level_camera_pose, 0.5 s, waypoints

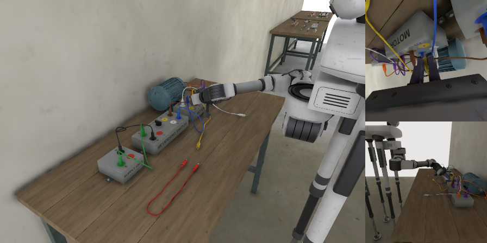R 54 545 1097, -41 55 73, -88 -1 -48, 12. Base. Camera 646, 0 52 86, 100 0 0
R514636524459555573412499452012 B500500500

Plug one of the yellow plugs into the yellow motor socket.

R512639526460556573412499452000
